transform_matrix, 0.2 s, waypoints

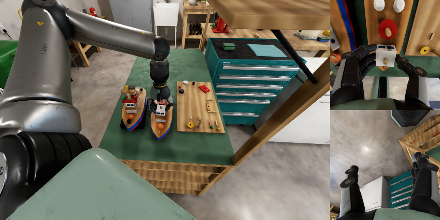R 379 -396 1134, 0 1 -100, 0 100 1, 126, tips 0 -75 145, 23 74 147, 0 74 147, -23 74 147. L 486 305 973, 0 0 -100, 46 -89 0, 39, tips 0 30 144, 23 -27 146, 0 -27 147, -23 -27 146. Base. Head 33 48. Camera 120 42 1465, 56 36 -75, 54 -84 0
right matrix: -1.000 -0.001 0.000 0.379 -0.001 1.000 0.006 -0.396 0.000 0.006 -1.000 1.134; gripper: 0.126; thumb: 0.000 -0.075 0.145; index: 0.023 0.074 0.147; middle: 0.000 0.074 0.147; ring: -0.023 0.074 0.147
left matrix: 0.889 0.458 -0.002 0.486 0.458 -0.889 0.003 0.305 -0.001 -0.004 -1.000 0.973; gripper: 0.039; thumb: 0.000 0.030 0.144; index: 0.023 -0.027 0.146; middle: 0.000 -0.027 0.147; ring: -0.023 -0.027 0.146
base: 0.000 0.000 0.000
head: 0.572 0.841

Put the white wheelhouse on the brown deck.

left matrix: 0.889 0.458 0.008 0.486 0.458 -0.889 0.002 0.305 0.008 0.002 -1.000 0.966; gripper: 0.024; thumb: 0.000 0.015 0.140; index: 0.023 -0.019 0.144; middle: 0.000 -0.018 0.145; ring: -0.023 -0.019 0.144
